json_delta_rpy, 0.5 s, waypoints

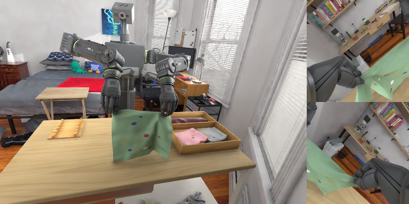R 698 -88 247, 3 -7 -100, 100 0 3, 0, tips 13 38 103, 19 46 107, 2 42 104, -11 39 102, -23 40 92. L 699 106 228, 3 -7 -100, -100 0 -3, 0, tips 13 -31 105, 18 -43 106, 2 -42 106, -11 -38 102, -23 -40 92. Base. Camera 1226 -97 499, -89 26 -37, 25 96 8

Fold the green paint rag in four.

{"right": {"position": {"x": -41.2, "y": 0.4, "z": -50.0}, "rotation": {"roll": -0.1, "pitch": -0.6, "yaw": 0.0}, "thumb": {"thumb_x": 5.9, "thumb_y": 33.6, "thumb_z": -23.6}, "index": {"index_x": -3.6, "index_y": -27.0, "index_z": -14.4}, "middle": {"middle_x": 2.6, "middle_y": -8.5, "middle_z": -4.7}, "ring": {"ring_x": 0.0, "ring_y": 0.4, "ring_z": 0.0}, "little": {"little_x": -0.1, "little_y": 0.4, "little_z": 0.0}}, "left": {"position": {"x": -31.6, "y": -2.1, "z": -50.0}, "rotation": {"roll": -0.1, "pitch": -0.3, "yaw": 0.0}, "thumb": {"thumb_x": 6.4, "thumb_y": -43.4, "thumb_z": -28.5}, "index": {"index_x": -4.4, "index_y": 26.4, "index_z": -15.0}, "middle": {"middle_x": 2.8, "middle_y": 14.3, "middle_z": -8.5}, "ring": {"ring_x": 0.0, "ring_y": 0.1, "ring_z": 0.0}, "little": {"little_x": 0.1, "little_y": 0.0, "little_z": 0.0}}, "base": {"forward": 0.0, "left": 0.3, "turn_left": 0.0}}
